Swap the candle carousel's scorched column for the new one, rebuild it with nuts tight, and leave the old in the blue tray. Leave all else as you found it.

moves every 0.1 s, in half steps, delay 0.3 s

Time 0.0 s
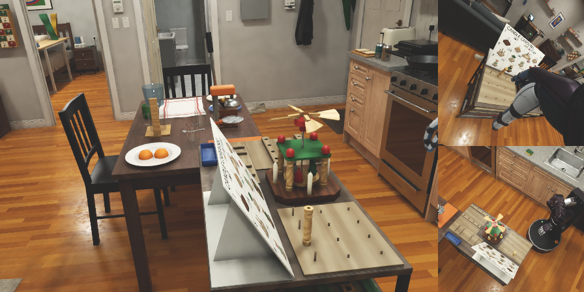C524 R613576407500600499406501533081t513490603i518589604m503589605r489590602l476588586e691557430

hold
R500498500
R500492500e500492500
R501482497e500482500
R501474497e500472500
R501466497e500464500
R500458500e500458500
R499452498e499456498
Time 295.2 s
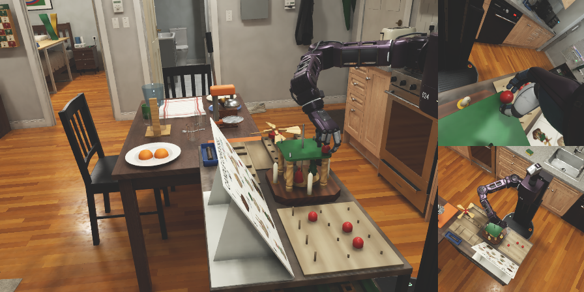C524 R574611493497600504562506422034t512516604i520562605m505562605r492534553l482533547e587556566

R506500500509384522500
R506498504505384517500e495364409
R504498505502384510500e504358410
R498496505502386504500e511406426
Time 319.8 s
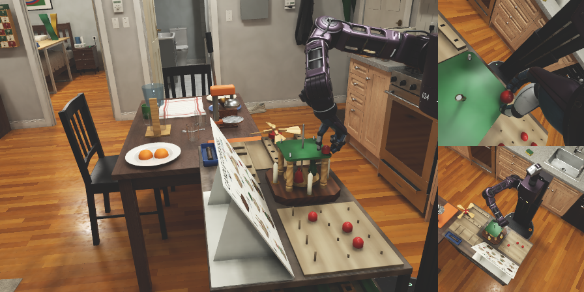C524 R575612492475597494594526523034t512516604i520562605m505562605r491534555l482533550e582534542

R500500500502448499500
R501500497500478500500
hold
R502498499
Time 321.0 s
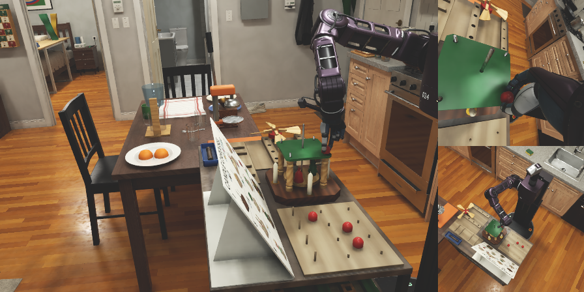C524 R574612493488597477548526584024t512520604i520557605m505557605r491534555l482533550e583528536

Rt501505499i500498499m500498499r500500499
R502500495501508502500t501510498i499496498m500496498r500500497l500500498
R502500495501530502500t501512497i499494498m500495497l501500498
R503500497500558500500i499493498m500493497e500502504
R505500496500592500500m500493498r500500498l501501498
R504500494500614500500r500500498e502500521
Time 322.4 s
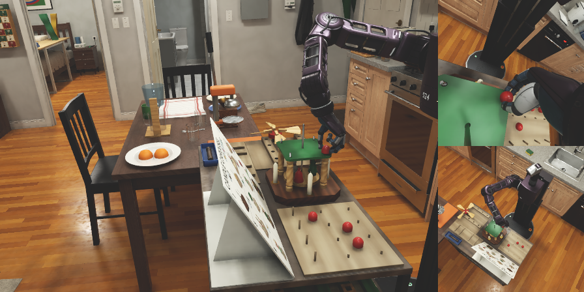C524 R575611492476597511588526460019t512523604i520554605m505555605r492533549l482534545e584531548

R496502500499612503500
R496502500499604503500
R498502501500592500500r500501500e521412435
R499500503500576500500e518436443
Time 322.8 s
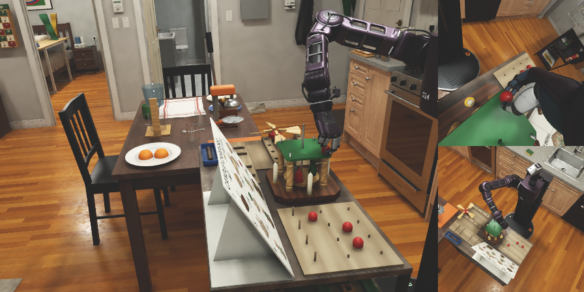C524 R574611492494596526525526407019t512523604i520554605m505555605r492534548l482535543e587529555

R501502502500568500500e508478482
R501502502500570500500e494524528
R501502502500590500500r500501499e481570560
R499502503501612502500e474596564
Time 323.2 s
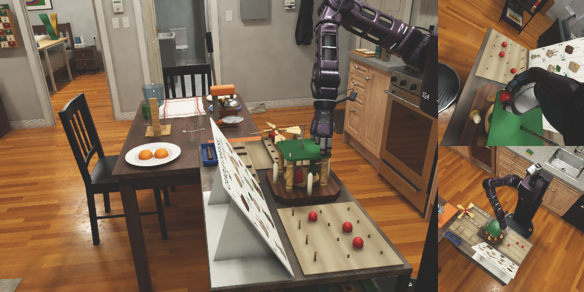C524 R574611492509597525469526409019t512523604i520554605m505554605r492535547l482535543e590514546

R500500504499626503500t504510498
R500500504499628503500
R502502504501628502500e485504452
R503502503500628500500e489490440
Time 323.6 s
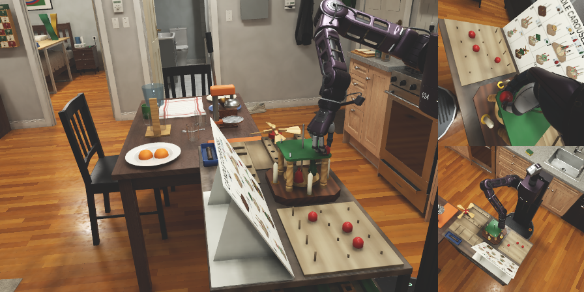C524 R574611492523596514419527448019t512523604i520554605m505554605r492536547l482535543e588524554

R505502502500626500500e495476429
R505502502500626500500e500468425
R504502500502626499500
R506502500502624499500e501486444
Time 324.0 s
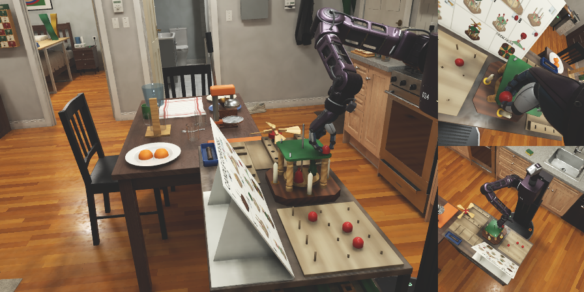C524 R574611493525596491408526530018t513523604i520554605m505553605r492536547l482535543e585527548

R510504498503608497500e529436402
R506502498502584499500e551410376
R501500497501550502500t502512497m500497499e542440412
R498500496501520502500
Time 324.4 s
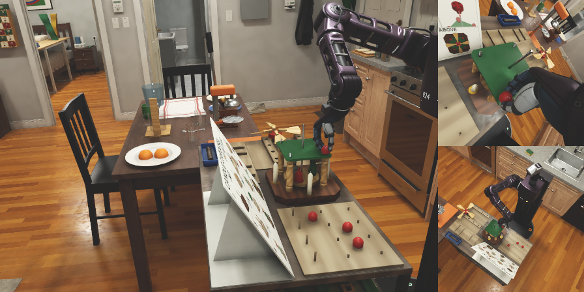C524 R574611493510596475465527590018t512523604i520553605m505553605r492536547l482535543e585523536

R499502498500504500500
hold
R499502498
R499502498502490499500t501505498i499497499m500498499
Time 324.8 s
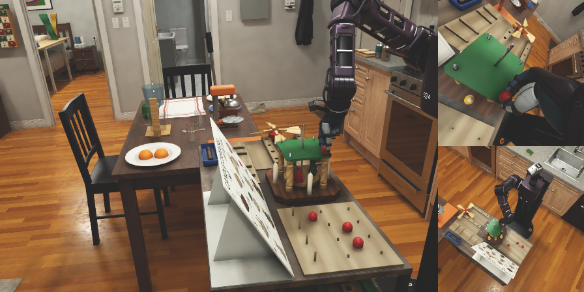C524 R575611493499596474502526596018t513523604i520554605m505554605r492536547l482535543e592511519

R499502498501476497500t501500500i500501500m500499500e493508514
R499502498501448497500t500498500i500502500m500502500e484518539
R497502497499414498500t500496500i500504500m500505500e474532569
R497502497500390500500t499494500i500507500m500509500r500500501l500500501e469548588
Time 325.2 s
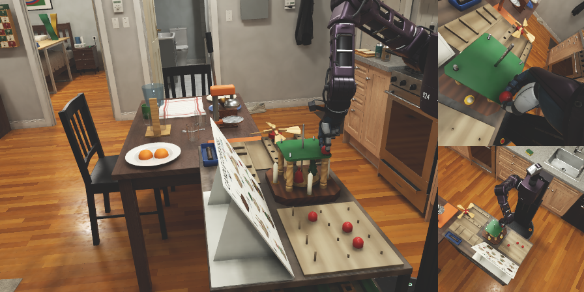C524 R575611493499596474502526596018t512523604i520554605m505554605r492536547l482535543e592511519

R496500495500382500500t499494500i500507500m500508500r500497503l501498502e473554593
R498498494500382500500t500497500i500504500m500505500r500498505l500498504
R500498494500382500500m501501500r500499503l500499503e497524568
R503498492498382501500t500501500r500500502l500500502e502526573
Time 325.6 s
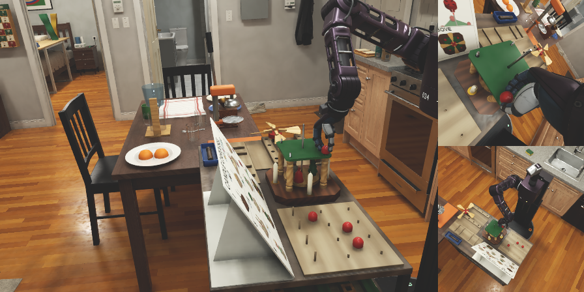C524 R574612493511596476461526588025t513520604i520557605m505557605r492536547l482535543e588517531

R501500493498382501500r500501503l500501503e503536576
R502500495500382500500
R502500495500382500500r500501503l500500501e509526559
R504500494500382500500r500499502l501499502
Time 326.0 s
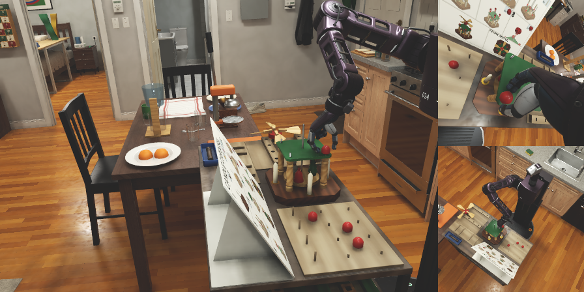C524 R574612493526596494406527521034t513516604i520562605m505563605r492534551l482533546e586524546

R504500494500382500500
R505500496500384500500l500500501
R504498494500388500500e500520515
R504500494501388502500e493560526
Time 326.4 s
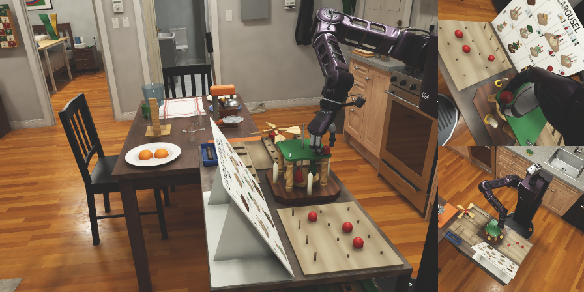C524 R574612493523596513416527453034t513516604i520562605m506563605r492535554l482534549e587528557

R506500498500386500500
R505500502502384499500l501499500
R506500500500380500500
R506500498500380500500
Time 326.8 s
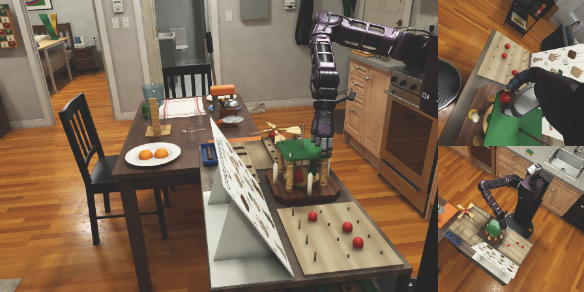C524 R574612492504596526484526405034t513516604i520562605m506563605r492534555l482533550e587533561

R506500500500380500500e484514461
R505500502503382501500e485494452
R503500503503380501500e487462436
R503498501502380499500e492448432
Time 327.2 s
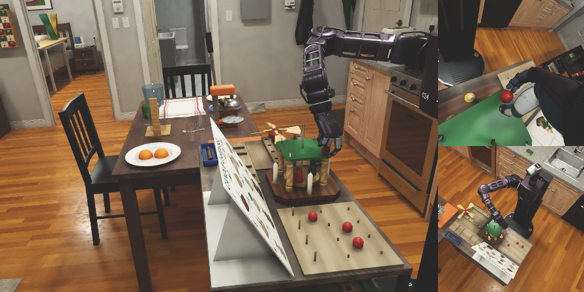C524 R574612492484597520559526424034t513516604i520562605m506563605r492534555l482532550e585543559

R501498502500380500500e497440430
R502498504500382500500e502448436
R500498504503382501500e505454444
R501498502503388501500e505470459
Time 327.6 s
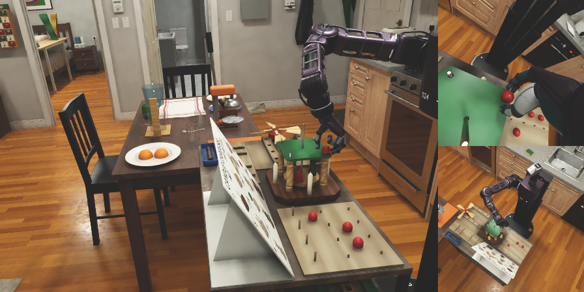C524 R574612493475597505595526483034t513516604i520562605m506563605r492534555l483532550e582538547

R500500500502406499500
R500500500500432500500
R500500500500464500500
hold
